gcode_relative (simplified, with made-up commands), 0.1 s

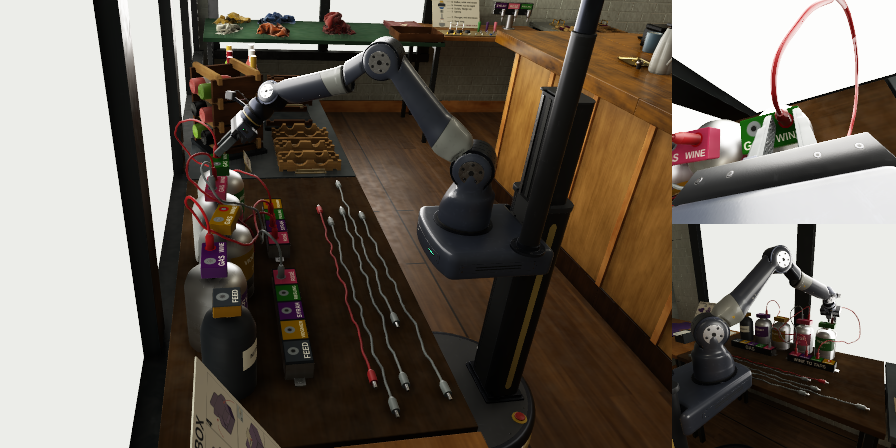R 727 -269 250, 70 0 -72, 0 -100 0, 28. Base. Camera 698 1295 891, -18 -85 -49, -98 17 6

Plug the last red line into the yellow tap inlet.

G91 G1 X-15.6 Y0.1 Z9.2 A-0.5 B0.2 C0.5 S28.1
